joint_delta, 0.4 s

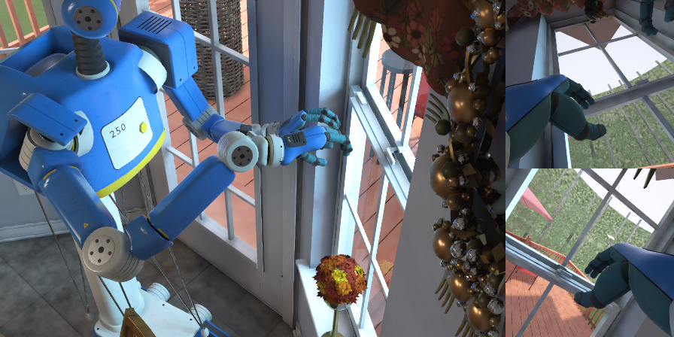R joints 68 39 -37 99 -128 46 -144, 665 54 1445, 40 53 -75, 64 42 64, 40, tips 15 19 124, 21 74 125, 4 76 125. L joints 0 22 -15 126 104 40 -90, 572 256 1312, 97 18 -16, -12 -21 -97, 45, tips 15 -17 124, 21 -77 125, 4 -77 125. Torso joints 834. Base. Camera 1048 -857 2339, -39 61 -69, 86 52 -3

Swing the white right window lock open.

R575402423325475431409504t500497500i500503500m500500500 L604466494474495579303501t500500500i500499500m500500500 B500500500
